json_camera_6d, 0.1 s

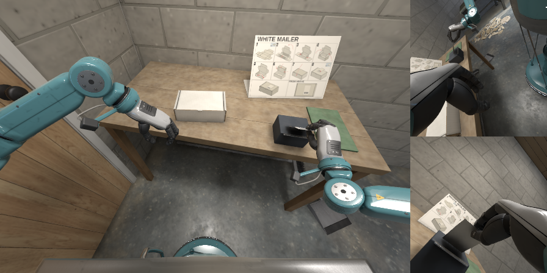R 352 -21 490, 19 -31 93, 11 -93 -34, 0, tips 15 41 123, 21 51 125, 5 52 124. L -137 12 449, -9 62 78, -99 0 -11, 31, tips 15 -24 124, 21 -70 126, 4 -70 125. Base. Head 0 52. Camera 519, 0 -62 -78
{"right": {"position": [0.352, -0.021, 0.490], "rotation": [-0.976, -0.170, 0.138, 0.115, -0.934, -0.339], "gripper": 0.000, "thumb": [0.015, 0.041, 0.123], "index": [0.021, 0.051, 0.125], "middle": [0.005, 0.052, 0.124]}, "left": {"position": [-0.137, 0.012, 0.449], "rotation": [0.063, 0.785, -0.616, -0.994, -0.004, -0.106], "gripper": 0.031, "thumb": [0.015, -0.024, 0.124], "index": [0.021, -0.070, 0.126], "middle": [0.004, -0.070, 0.125]}, "base": [0.000, 0.000, 0.000], "head": [0.000, 0.899]}

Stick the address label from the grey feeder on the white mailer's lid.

{"right": {"position": [0.352, -0.041, 0.464], "rotation": [-0.978, -0.164, 0.133, 0.110, -0.934, -0.340], "gripper": 0.000, "thumb": [0.016, 0.050, 0.120], "index": [0.020, 0.045, 0.122], "middle": [0.005, 0.050, 0.123]}, "left": {"position": [-0.137, 0.012, 0.449], "rotation": [0.063, 0.785, -0.616, -0.994, -0.004, -0.106], "gripper": 0.031, "thumb": [0.015, -0.024, 0.124], "index": [0.021, -0.070, 0.126], "middle": [0.004, -0.070, 0.125]}, "base": [0.000, 0.000, 0.000], "head": [0.002, 0.898]}
